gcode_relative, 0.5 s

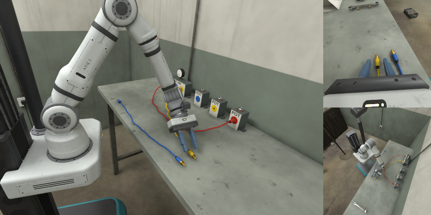R 511 -136 31, 13 -74 -66, -99 -17 1, 36. Base. Camera 242 -630 494, 25 85 -47, 97 -26 5

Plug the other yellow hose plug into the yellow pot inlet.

G91 G1 X-0.1 Y-3.4 Z-9.4 A0.0 B0.0 C0.0 S0.1
